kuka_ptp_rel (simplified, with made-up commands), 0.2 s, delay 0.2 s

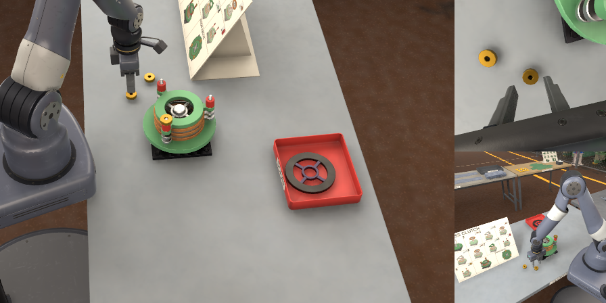R joints -35 41 109 0 30 52, 358 206 859, 0 0 -100, -30 -95 0, 42. Torso joints 541. Base. Camera -95 -1137 2277, 31 56 -77, 90 -44 5

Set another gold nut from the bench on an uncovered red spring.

PTP_REL {A1 0.01, A2 0.28, A3 -0.01, A4 0.00, A5 -0.27, A6 -0.01}
